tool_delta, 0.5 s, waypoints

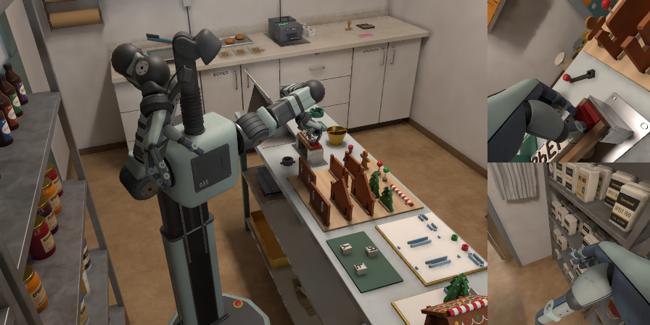R -140 427 686, 61 74 -28, -57 17 -81, 81, tips 13 -10 103, 18 89 104, 3 90 105, -11 90 102. L 268 955 1703, 2 100 3, -96 3 -27, 6, tips 12 -25 105, 13 -50 104, 5 -37 62, -8 -34 55. Base. Camera 1048, -3 53 85, 100 6 0

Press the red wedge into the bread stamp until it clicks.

R501495499500500500500 L496504519498501500494t502481494i502513496m500500495r500500496 B500500500
